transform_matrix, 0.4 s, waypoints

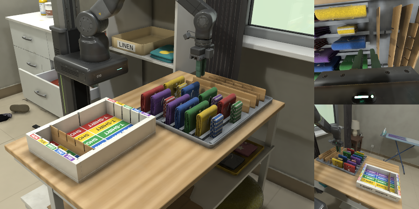R 606 133 138, 0 -1 -100, -2 100 -1, 18. Base. Camera 1324 -944 638, -59 66 -45, 74 67 1
matrix: -1.000 -0.021 0.000 0.606 -0.021 1.000 -0.010 0.133 0.000 -0.010 -1.000 0.138; gripper: 0.018
base: 0.000 0.000 0.000

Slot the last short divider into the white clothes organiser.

matrix: -1.000 -0.011 0.004 0.626 -0.011 1.000 -0.002 0.293 -0.004 -0.002 -1.000 0.133
